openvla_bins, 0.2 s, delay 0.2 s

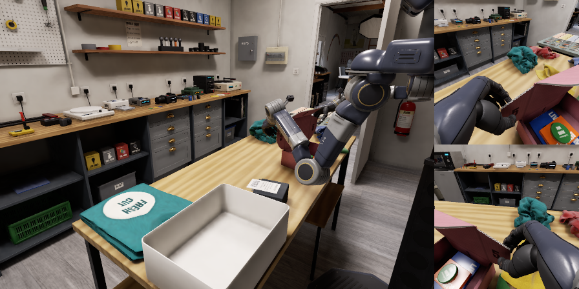R 567 -129 1399, -43 89 -14, -74 -25 62, 14, tips 15 32 124, 21 60 125, 4 62 125, -13 59 121, -28 61 110. L 305 -61 1209, 53 64 55, 46 33 -82, 22, tips 15 -28 125, 21 -65 125, 4 -66 125, -12 -66 122, -28 -68 109. Base. Camera 1336, -1 -94 -33

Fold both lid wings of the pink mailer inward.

128 128 128 128 128 128 6 128 130 128 128 125 128 128 126 128 128 126 128 128 127 128 128 128 128 128 128 128 33 128 126 128 128 131 128 128 131 128 128 131 128 128 131 128 128 128 128
